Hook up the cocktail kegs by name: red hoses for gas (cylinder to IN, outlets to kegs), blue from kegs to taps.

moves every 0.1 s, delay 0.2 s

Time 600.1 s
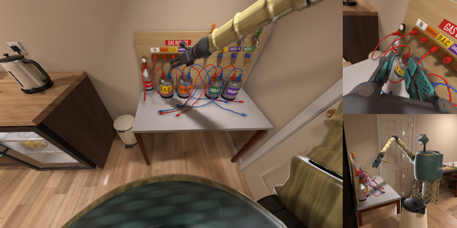C546 R506577431439556556568500574034e596478316

R503522476500480500500
R504527480500480500500
R502532484500480500500
R502535487500480500505
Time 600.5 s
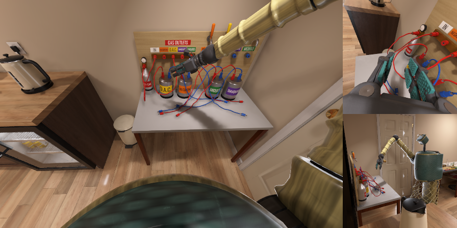C546 R507586418425557534541499591038e597479317

R503539491500480499500
R503541494500481499503
R502543494500481500500
R502543494500481500503
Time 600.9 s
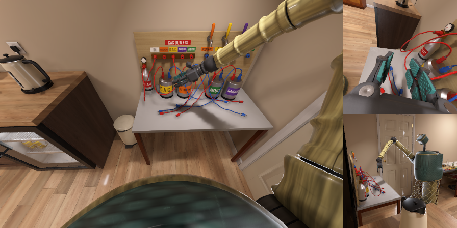C546 R508603413419557511512499599046e597489328

R503543494500481500500
R502543494500481500504
R502542495500481500500
R503542494500481500503
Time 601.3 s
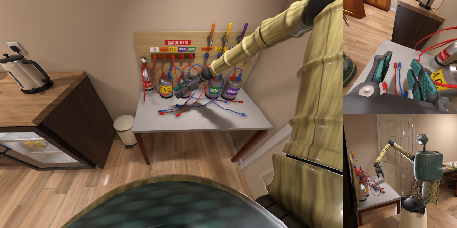C546 R509619411418557490487499599053e594500338

R503543494500481499500
R502543494500481499500
R502540494500482500500
R502535495501485500503
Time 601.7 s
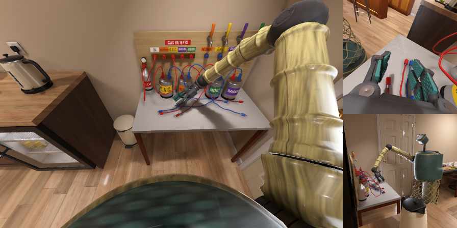C546 R511640408426557464455500590056e586520353

R502526496501489500500
R501516497500492500500
R500507499
hold
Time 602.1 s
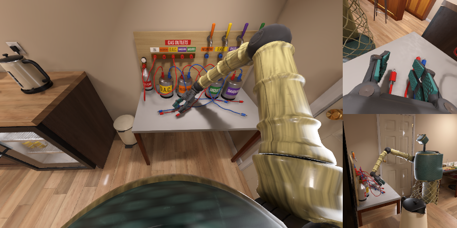C546 R512651407433557452441499581060e581529359

hold
hold
R501509499500499499470
R502517499
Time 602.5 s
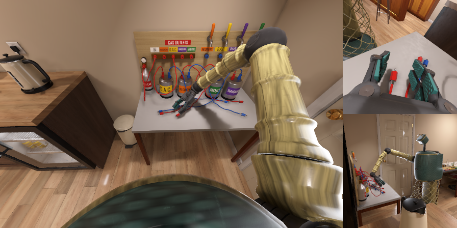C546 R512652407434557450439499579060e580531360

R502520499500499499500
R502518499
R501515499
R500512500
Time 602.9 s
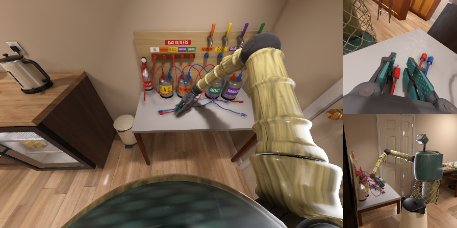C546 R513660406436557449438500578030e578536362

R499507500
hold
hold
R500500499500500500470
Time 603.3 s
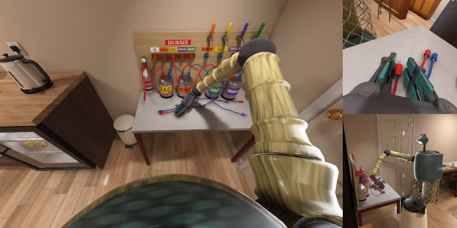C546 R513664406436557449438500579029e578539363

R500500500
hold
hold
R500493500501501500500
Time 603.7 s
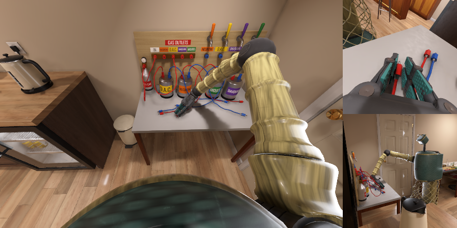C546 R513664406436557449438500579019e578539363

R500483500502502501500
R500470501505506502500
R500458502507511503500
R500453503508514504500
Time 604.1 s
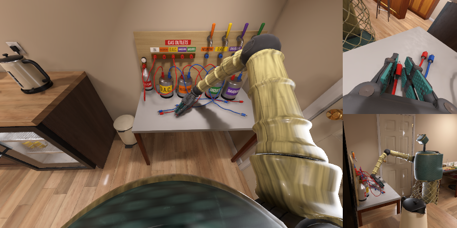C546 R513659406434558452440498580019e580536361

R501458504508515504500
R501463506508516504500
R502464506507517505500
R502462505507517505500
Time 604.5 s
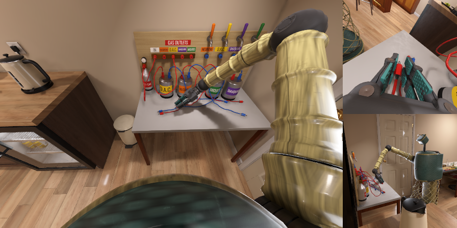C546 R513641408423559475459485590019e593520351

R502462505506517505500
R502461506506517505500
R502461506506517505500
R502459505506518505500
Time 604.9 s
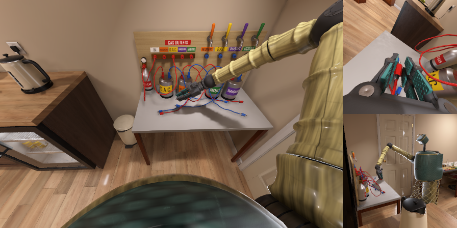C546 R514622411415553505488472595019e613510336

R502459505505518505500
R502458505505517505500
R503456506505517505500
R503457508505518504500
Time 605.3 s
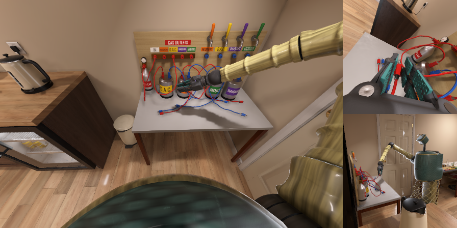C546 R514607413416547529512465593019e626509326

R503459510504518503500
R503463514503518502500
R503469518503518500500
R504474523502519499500
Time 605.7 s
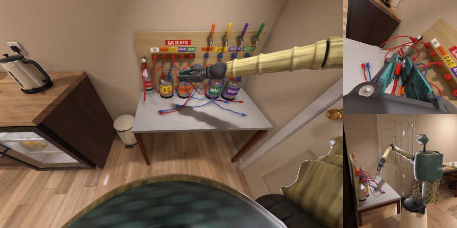C546 R515587418427540555540460582019e646523316

R504479527501520499500
R501484530501519498500
R500490533501519497500
R500495535500519496500
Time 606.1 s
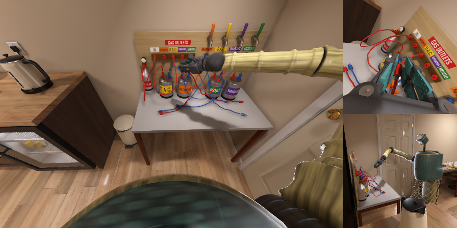C546 R517578428444540572559458569019e648533319

R500499537499519496500
R500501537498519497500
R499503537498519497500
R499503537498519497500
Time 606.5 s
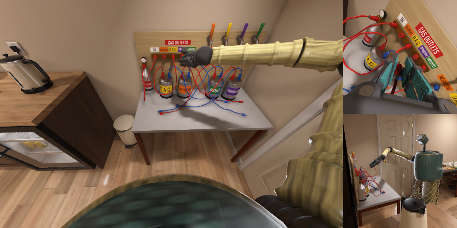C546 R518576443468543584573455551019e637530329

R500503536498519497500
R500503534498519497500
R500504534498519497500
R499507535498519498500
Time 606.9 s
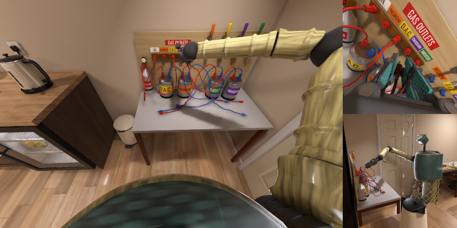C546 R518577461498547588584453527019e616525342

R499510535498517498500
R499512531498514499500
R499511523499510499500
R499507514500505499500
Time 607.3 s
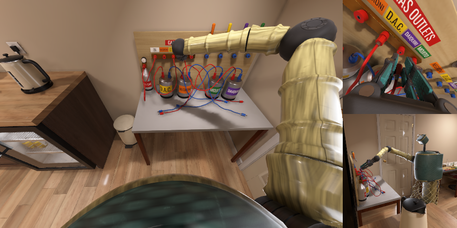C546 R519581475520550584588452507019e598525352

R498503506
hold
hold
hold
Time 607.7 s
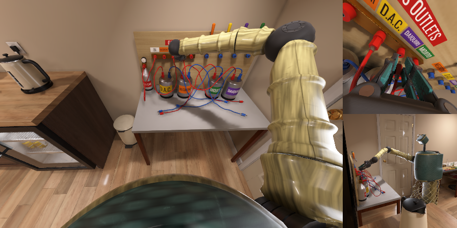C546 R519583479525550583587452503019e593527354

hold
hold
hold
R499500505501501500500
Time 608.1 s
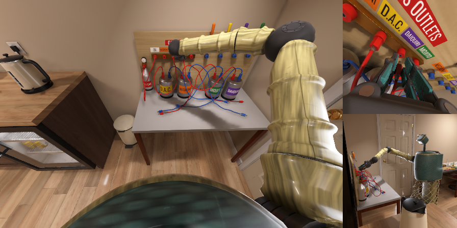C546 R518583479525550583587451503019e593527354

R498500510
R498501511501501500500
R499500508
R500499505
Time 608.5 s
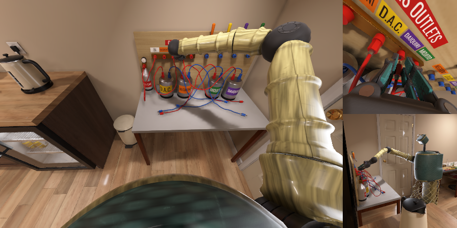C546 R518583483526549583587452502019e590528355

R500499505
R499501507
R499501508
R500500506
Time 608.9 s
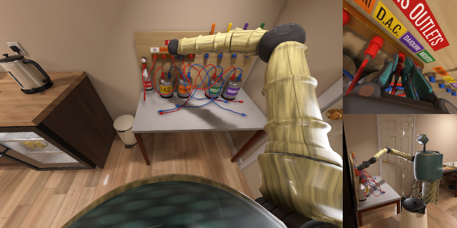C546 R518583485526549583588452502019e589529357

hold
hold
R500501507
R500502511
R500503513
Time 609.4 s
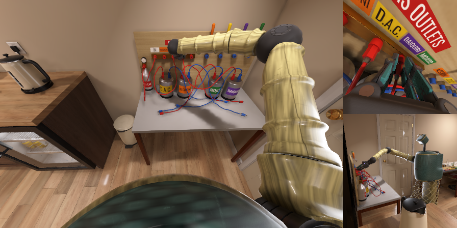C546 R518583487526549583588452502019e587529357

R501503514
R501503512
R501503510e501507502
R501501505
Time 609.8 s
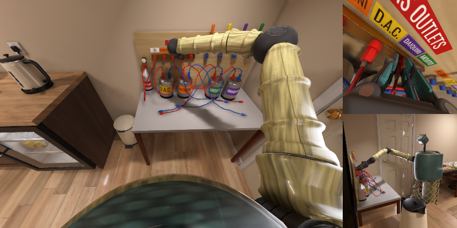C546 R517583489527550582587451502019e586530359

R500500500
R500499499
hold
hold
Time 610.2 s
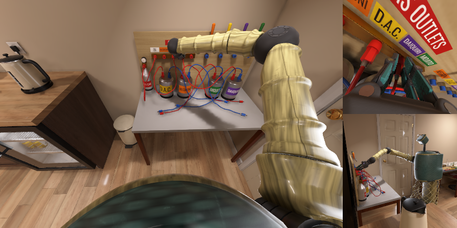C546 R518583488526550583587451502019e587530357

hold
hold
R499499500501500500515
hold
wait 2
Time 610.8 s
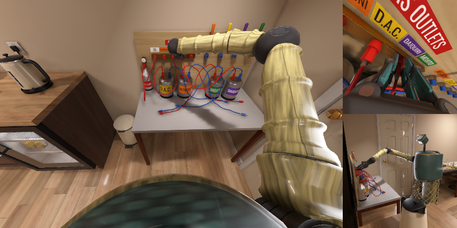C546 R518583488526549583587452502020e587530357

R499497495
R495491487
R497486477500500501500
R504485466499500503500
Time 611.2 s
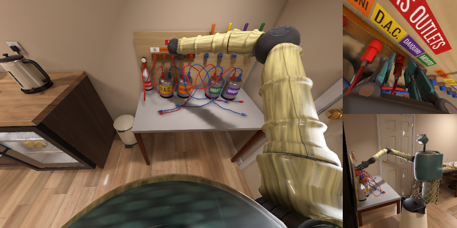C546 R517582487526549583587452501034e588530357

R516489459498502506500
R526494457498505508500
R530499456497508509500
R531499456497509509500
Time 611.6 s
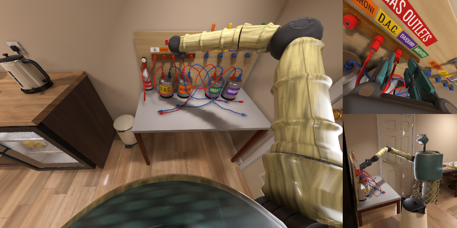C546 R519577474524551583590456501034e597524352

R532498456498509509500
R532499456498510509500e540503477
R532500457498511509500
R533501457497511509500
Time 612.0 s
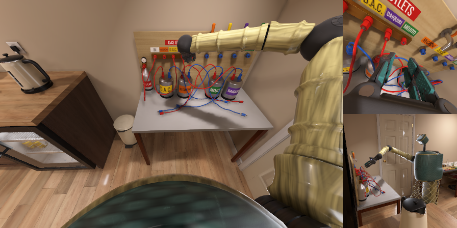C546 R535576452527557578595470490034e619523339

R534503458497512509500
R537506460498514509500
R538512465497516508503
R539516469497517508503
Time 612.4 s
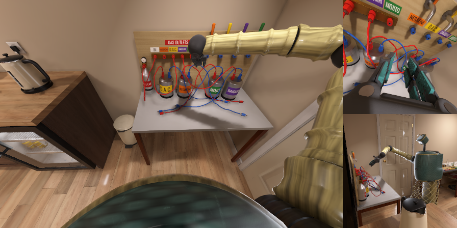C546 R547576436530562573595481477034e631524331

R538519474497518507500
R537522479497519506500
R536525484496519505503e514516493
R536528488496519504500
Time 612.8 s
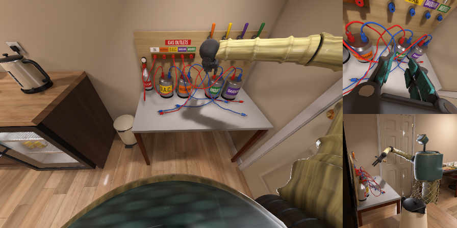C546 R564582423538568562589491455037e643529323

R536529491497518503500
R535529492497518502500
R533529493497519501504
R533530494498519500500
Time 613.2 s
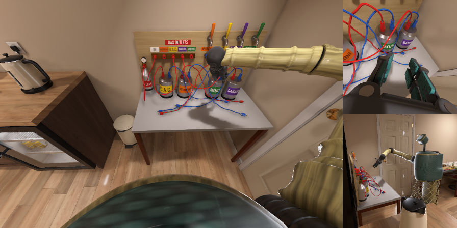C546 R580594417549573547574494433040e648535320

R533531495498518500500
R534530495498519499500
R533529494499519498504
R531529495499518498500
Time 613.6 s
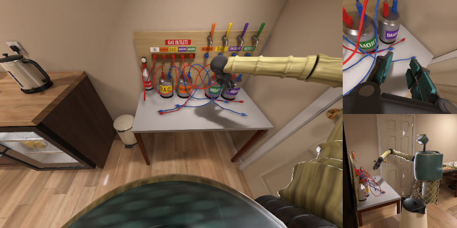C546 R595607415558575530553493415044e650540320

R532529495499518497503
R532528495500518496500e500514505
R531529495500518495500e500517506
R531529495501517495500e496507507
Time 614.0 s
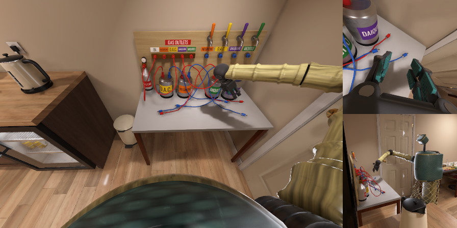C546 R611622413567573509523490403051e650547322

R531528495501517495504e492500509
R531526495501517494500e492503510
R530527495502517493500e492507511
R530528495502517493500e493510510
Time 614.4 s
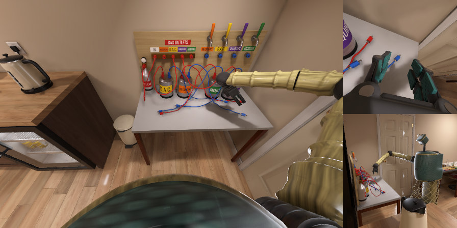C546 R623633411572569493499490400055e649550325

R529526495502516493504
R527523496503514493500
R522520496503512494500
R516514497502508496500
